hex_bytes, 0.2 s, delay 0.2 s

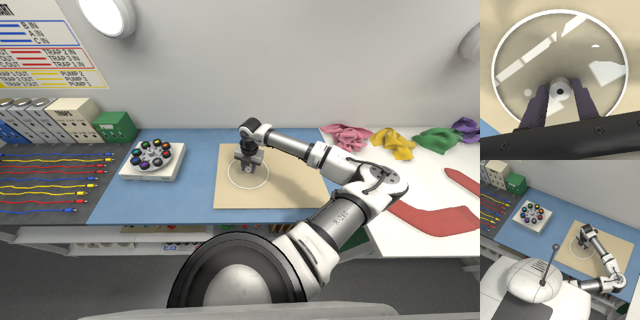R 37 575 431, 1 100 0, 93 -1 -36, 34. Base. Head -2 50. Camera 600, 0 76 64, 100 0 0

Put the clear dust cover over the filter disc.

800800800800800800DA4800800800800800
